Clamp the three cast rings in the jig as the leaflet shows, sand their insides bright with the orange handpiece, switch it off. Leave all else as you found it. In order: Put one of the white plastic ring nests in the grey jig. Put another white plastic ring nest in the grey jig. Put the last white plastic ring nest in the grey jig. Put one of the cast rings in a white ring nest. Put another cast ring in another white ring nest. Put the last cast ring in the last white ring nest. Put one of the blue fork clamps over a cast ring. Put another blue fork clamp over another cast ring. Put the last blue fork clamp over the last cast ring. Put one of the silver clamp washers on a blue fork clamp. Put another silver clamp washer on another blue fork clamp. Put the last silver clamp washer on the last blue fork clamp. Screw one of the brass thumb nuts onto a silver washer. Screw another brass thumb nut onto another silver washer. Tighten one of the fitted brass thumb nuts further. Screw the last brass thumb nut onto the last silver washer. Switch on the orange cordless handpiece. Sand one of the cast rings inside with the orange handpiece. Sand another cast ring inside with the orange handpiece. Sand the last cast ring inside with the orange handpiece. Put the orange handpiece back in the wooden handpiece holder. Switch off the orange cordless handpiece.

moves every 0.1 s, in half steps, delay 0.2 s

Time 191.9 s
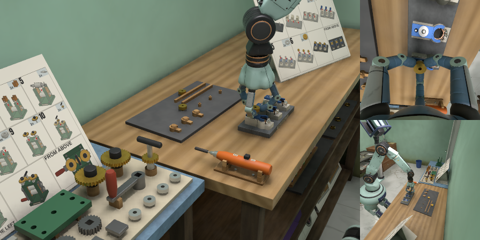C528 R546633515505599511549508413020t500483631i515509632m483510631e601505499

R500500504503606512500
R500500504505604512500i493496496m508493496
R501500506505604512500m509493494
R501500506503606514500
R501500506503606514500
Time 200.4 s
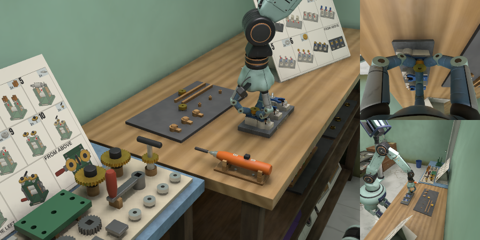C528 R545634514505599511461491592020t500482631i516508631m483508632e600506499

R504500502505610512500
R502500502503610512500
R502498502503610512500t500506497i494498497m506495496
R502498502505610512500t500502499i498499499m502498499
R502500500505602512500t500499500i501500500m500501500
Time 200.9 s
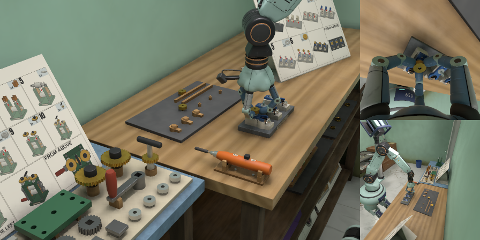C528 R546634514504599511559489580020t500481631i515508631m483507632e600506499

R502500500503564508500t500498500i502501500m499501500
hold
Rm499500500
R500500500500500500500
hold
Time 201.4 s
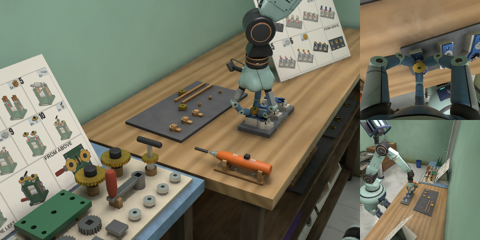C528 R546634514505599511597493522025t500479631i517509632m482509632e600506499

R500500500500492500500t500500499
R500500500498454496500
R500500500497414490500
R500500502497394488500
R500500500497390486500
R500500500495388486500
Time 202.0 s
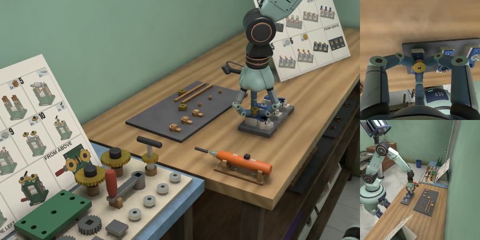C528 R546634514504599511584490553025t500478631i517509632m481509632e600506499

R500500500495388486500t500501500
R500500500497392488500
R500500500497390488500
R500500500495390486500i500500499
R500500500495390486500
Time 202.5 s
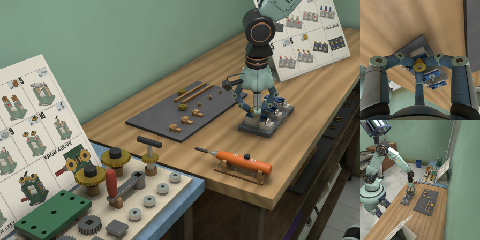C528 R546634514504599511496489599025t500478631i517509632m481509632e600506499

R500500500495390488500i500499499
R502500500497390488500
R502500500497390488500
R500500500497390486500
R500500500497390486500i499498499
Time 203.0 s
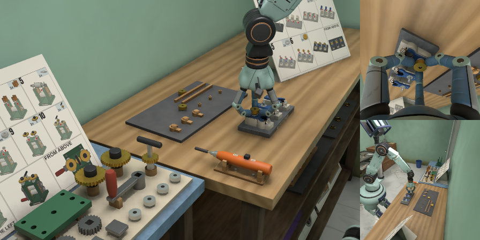C528 R546634514504599511412498548026t500479631i518510631m481509632e600506499

R500500500495390486500
R502500500495390486500i499497499
R500500502497392488500
R500500500497390488500i498498500
R500500500497390488500
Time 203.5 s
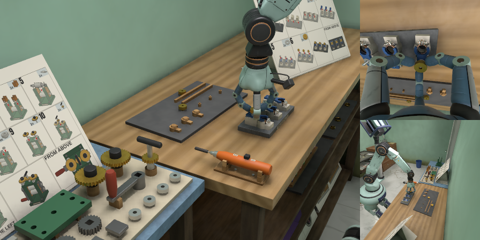C528 R546634514505599511415510449026t500479631i519509631m481509632e600506499

R500500500497388486500
R500500500495390486500
R500500500495390486500i499500499m501500499
R500500502497392488500
R500500500497390488500
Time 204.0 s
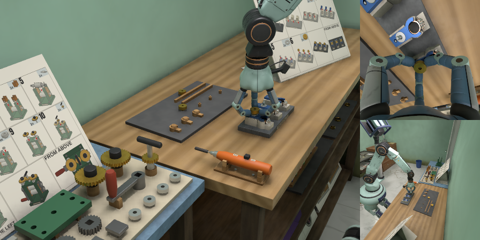C528 R546634514505599511502511401025t500479631i518508632m480509632e600506499

R500500500495390488500t500504502i500501501m501503500
R500500500495392488500i501502502m501503501
R500500500497398488500
R502500500499434492500t500500498i497499498m504498498
Rt500503496i492496495m508495495
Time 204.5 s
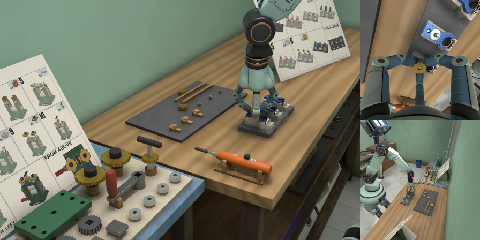C528 R546634514504599511587502450024t500481632i517510632m481511632e600506499

Rt500507495i490494493m511493493
Ri492495495
R500498500500508502500
R500498500501546506500i493496496
R500498500503586510500
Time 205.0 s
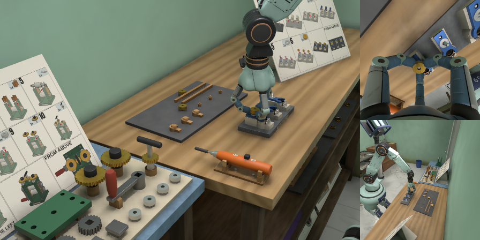C528 R546634515505599511597498477021t500481631i514508630m483510631e600506499

R500498500503606512500m508493495
R500498500503610512500
R498498500505610512500
R498500502505610512500t500507496m508492494
R498498502505610514500
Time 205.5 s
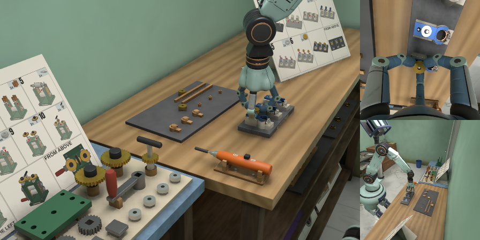C528 R546634514504599511556506417021t500482632i514508631m483510632e600506499

R500498502505610514500
R500500502503610514500
R498498502503610514500
R498498504503610512500i492497497m508491494
R500498504503610512500
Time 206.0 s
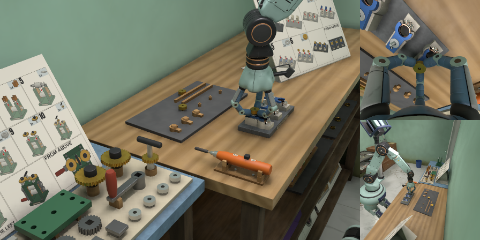C528 R546634514504599511457512410020t500482632i515508630m483510632e600506499

R500498504505612514500
R500500504505610514500
R500500504503610512500
R500500504503610512500
R502500504505610514500
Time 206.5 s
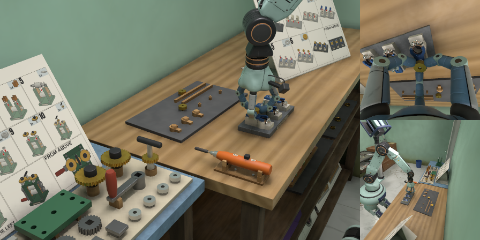C528 R546634514504599511402506481020t500482632i516509631m483508632e600506499

R502500504505610514500
R502500504503610512500
R502500504503610512500
R502500504505612512500
R502500504505610512500
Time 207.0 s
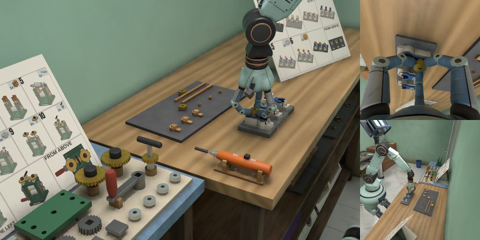C528 R546634514504599511442494581020t500482632i516508631m483508632e600506499

R502500502503610514500
R504500502503608514500
R504500502505608512500
R502500502505612512500t500506496i492498496m506496496
R502500502503610512500t500502499i497499499m502499499
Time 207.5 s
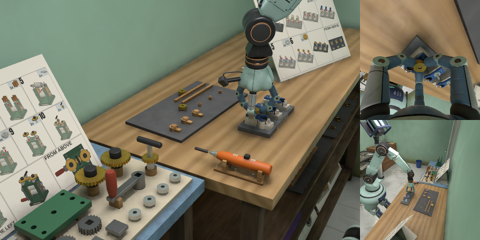C528 R546634514504599511541489591020t500482631i516508632m483507632e600506499

R502500502503602512500t500499500i501500500m499500500
R502500502503564508500t500497500i502501500m498501500
hold
hold
R500500500500500500500
